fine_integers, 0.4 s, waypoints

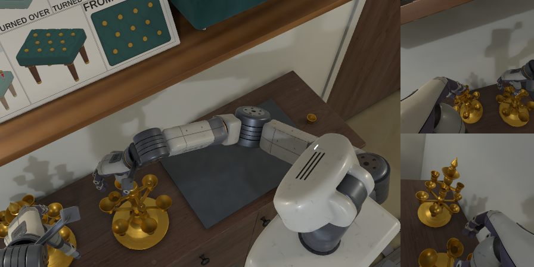R 524 177 284, -8 13 -99, 87 50 0, 45, tips 15 17 125, 23 77 126, 7 77 126, -10 40 65, -21 39 59. L 400 361 521, 0 -34 -94, -100 0 0, 96, tips 15 12 123, 21 -106 124, 4 -106 125, -13 -107 122, -28 -104 102. Base. Camera -28 391 1351, 41 -39 -83, -68 -73 1
52440,17660,28429,-15072,-26055,-1092,4521,1533,1686,12476,2338,7679,12573,674,7734,12552,-1002,4015,6544,-2105,3865,5938,40019,36124,52094,20354,-20271,3621,9600,1509,1202,12308,2107,-10566,12423,400,-10620,12530,-1251,-10690,12154,-2811,-10438,10221,0,0,0

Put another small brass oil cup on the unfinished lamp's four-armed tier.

51954,10232,30334,-14588,-26113,-1140,4521,1534,1655,12478,2331,7673,12575,670,7680,12557,-1006,4024,6601,-2072,3867,5937,40022,36112,52095,20360,-20272,3616,9600,1509,1202,12308,2107,-10566,12423,400,-10619,12530,-1251,-10691,12154,-2811,-10437,10222,0,5,0
